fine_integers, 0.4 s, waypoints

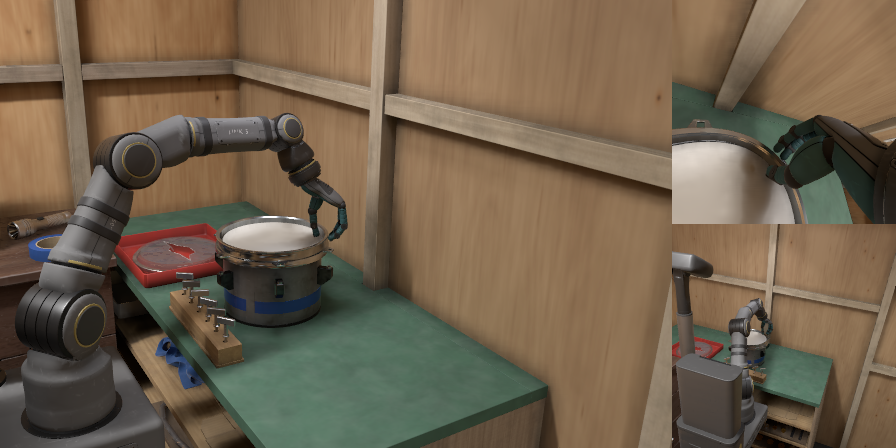R 576 93 169, -10 8 -99, 78 -61 -12, 18, tips 13 24 105, 20 54 105, 6 54 106. Base. Camera -92 -998 618, 51 80 -32, 85 -53 2
57556,9306,16934,-27257,-13222,826,1763,1263,2418,10452,2013,5445,10525,550,5436,10553,0,0,0

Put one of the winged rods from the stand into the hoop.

57603,9298,27585,-27249,-13225,829,1742,1250,2433,10451,2007,5425,10519,554,5444,10550,0,-5,0
